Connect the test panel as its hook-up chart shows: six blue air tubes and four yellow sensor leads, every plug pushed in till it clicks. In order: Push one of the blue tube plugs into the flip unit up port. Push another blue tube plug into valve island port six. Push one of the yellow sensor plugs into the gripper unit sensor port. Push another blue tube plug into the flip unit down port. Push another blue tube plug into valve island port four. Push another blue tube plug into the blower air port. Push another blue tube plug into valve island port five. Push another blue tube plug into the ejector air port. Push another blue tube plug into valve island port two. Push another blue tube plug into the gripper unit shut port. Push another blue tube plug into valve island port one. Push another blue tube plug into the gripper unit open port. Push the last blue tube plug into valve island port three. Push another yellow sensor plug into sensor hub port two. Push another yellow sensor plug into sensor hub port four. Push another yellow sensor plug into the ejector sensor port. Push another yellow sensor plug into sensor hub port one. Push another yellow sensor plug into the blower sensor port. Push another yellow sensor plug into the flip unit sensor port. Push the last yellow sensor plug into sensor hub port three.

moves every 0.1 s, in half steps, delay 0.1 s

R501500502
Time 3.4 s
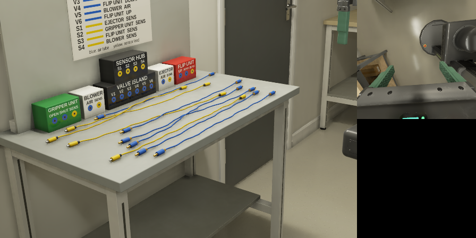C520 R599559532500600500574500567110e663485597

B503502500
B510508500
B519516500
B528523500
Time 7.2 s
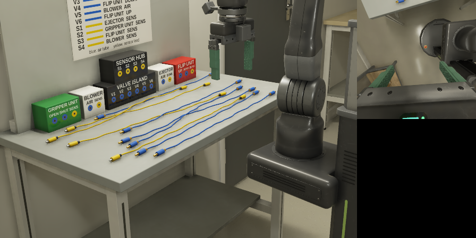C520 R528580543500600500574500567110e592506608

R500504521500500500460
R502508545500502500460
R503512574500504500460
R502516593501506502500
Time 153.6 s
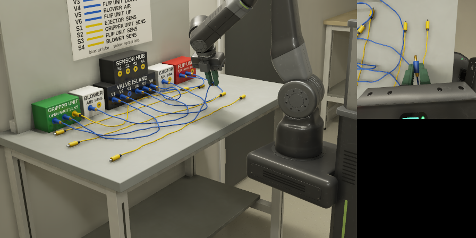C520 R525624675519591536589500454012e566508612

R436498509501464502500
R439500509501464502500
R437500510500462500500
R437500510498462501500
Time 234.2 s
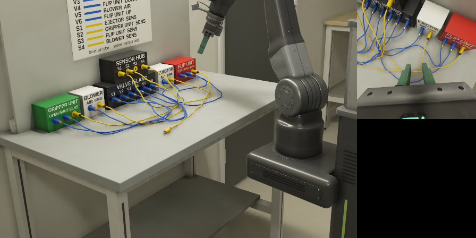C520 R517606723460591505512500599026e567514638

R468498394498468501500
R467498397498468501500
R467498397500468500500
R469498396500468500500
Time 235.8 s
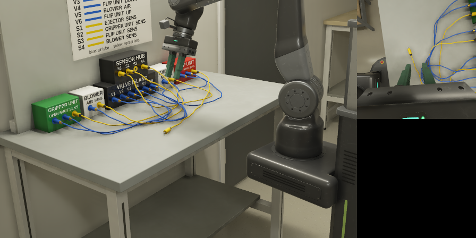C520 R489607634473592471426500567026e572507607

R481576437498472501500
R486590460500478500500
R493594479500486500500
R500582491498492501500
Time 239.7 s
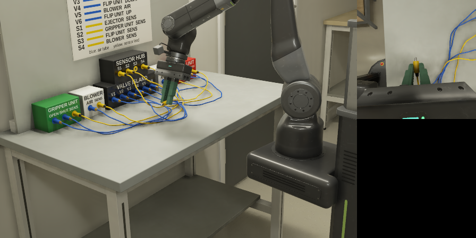C520 R484621621473591469424500565012e562508607

R496440541500538500500
R496450553500540500500
R494462563500540500500
R494472570500538500500
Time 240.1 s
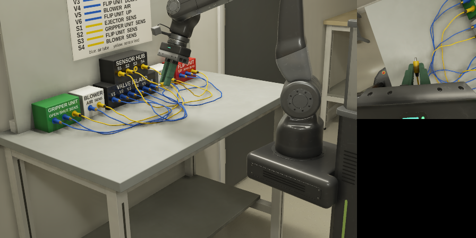C520 R483609630466591478447500585012e572506605

R493482573500538500500
R491490574501540502500
R492496576503540501500
R493500577502538499500
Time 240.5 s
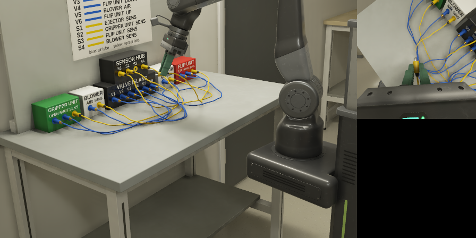C520 R481605646460591489473500596012e572507606

R492500576500538500500
R494500575500538500500
R494500575500540500500
R494500575503540501500
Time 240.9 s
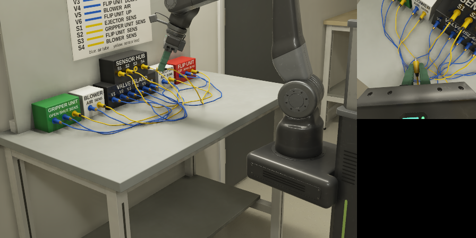C520 R479606662460591500502501600012e568508610

R492500576503538501500
R492500576500538500500
R490504575500540500500
R489508573502540499500
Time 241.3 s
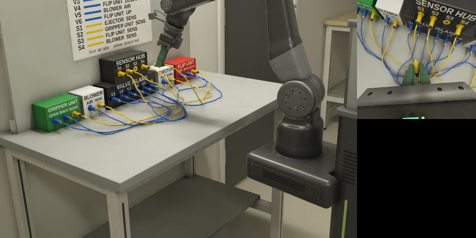C520 R477606679461591512530501595012e562509615

R484516569503538501500
R477524566501538502500
R463538560500534500500
R450546554500526500500
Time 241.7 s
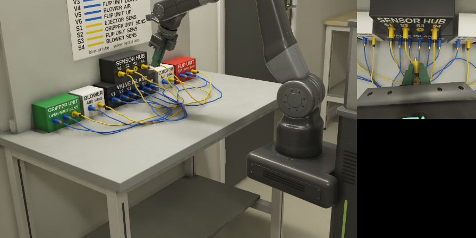C520 R473610694466591523556500583012e553513622

R451534544503514501500
R463514532503506501500
R481502515
hold
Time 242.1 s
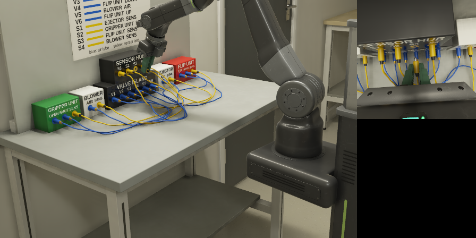C520 R463617702469591526564500577012e541520630

hold
hold
R492498507497500499500
R484496516
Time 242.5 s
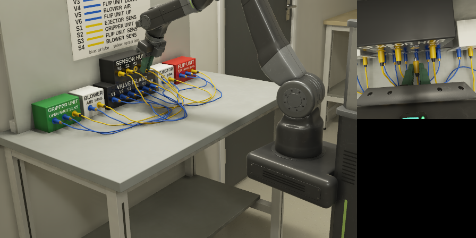C520 R463617703469591526564500577012e540521630

R480498518499500498500
R483498514
R485498513
R486498512
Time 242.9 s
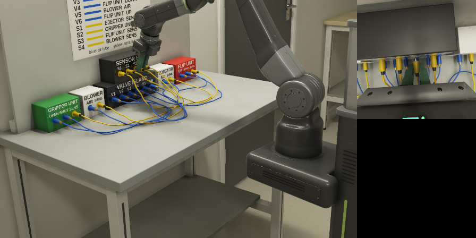C520 R459617706470592525564500577012e537523633

R483498514
R480498518
hold
hold
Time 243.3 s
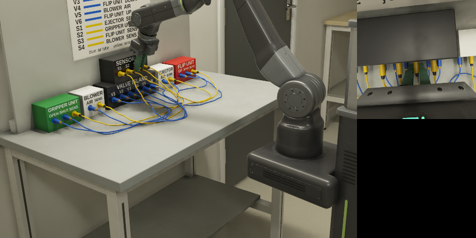C520 R457617708471593524564500577013e534526635

R496498505
R503498498
R505498497
hold
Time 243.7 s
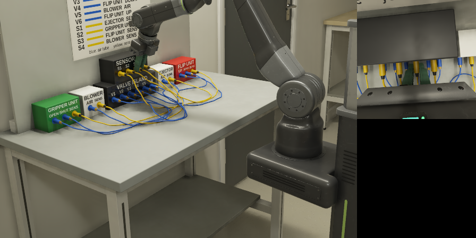C520 R457617708470592525564500577013e535525634

hold
hold
hold
R503496498500500500513
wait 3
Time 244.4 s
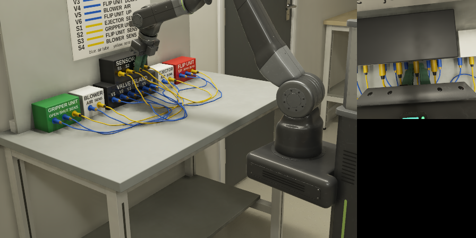C520 R457617708470592525564500577014e535525634

hold
hold
R505492497
R513476490
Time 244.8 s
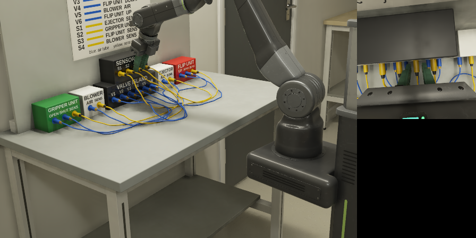C520 R457616707470592525564500577026e535524634

R525456479
R538442469
R547432462500500500540
R553432456500500500540
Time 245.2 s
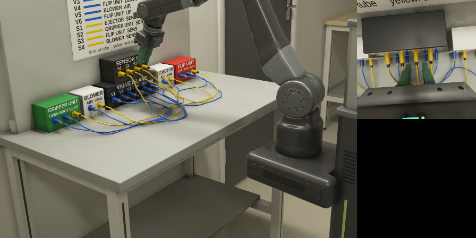C520 R463607703470592526564500577026e542520629

R557436451500500500540
R561440449500500500540
R563444446500500500540
R565448445500500500536
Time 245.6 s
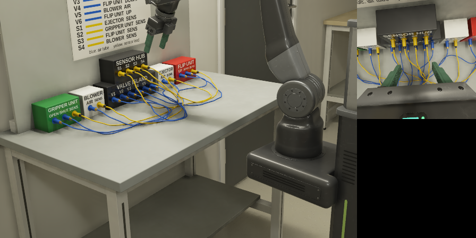C520 R475593692469592526564500577084e556511619

R564452447500500500500
R562454451
R552462457500500500500
R536474470
